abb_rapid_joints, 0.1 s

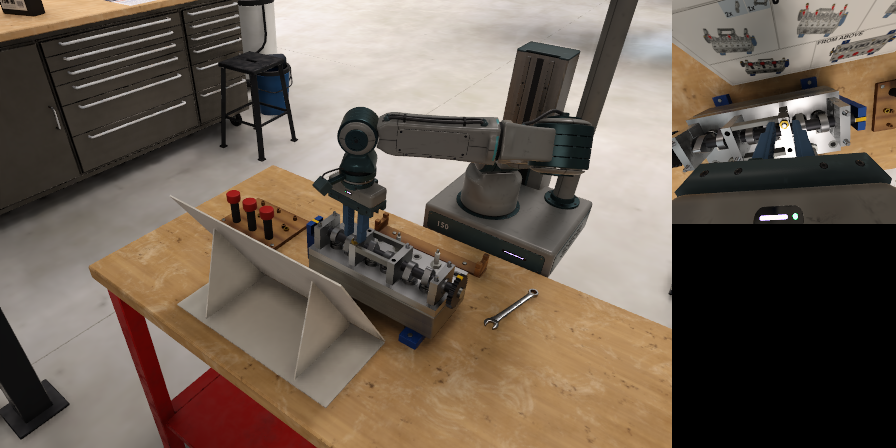R joints -43 63 -96 102 63 89 124, 537 -86 181, 1 -1 -100, -8 -100 1, 23. Torso joints 502. Base. Camera 1190 402 783, -63 -52 -58, -64 77 0
MoveAbsJ [-43.0,63.1,-96.0,101.9,62.7,89.3,124.3], vmax, fine, tool0;
g_MoveTo 23.3;
Set_torso [502.1];
Set_base [0.0,0.0,0.0];

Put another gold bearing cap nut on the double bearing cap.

MoveAbsJ [-41.2,60.9,-98.5,99.3,60.1,92.3,124.7], vmax, fine, tool0;
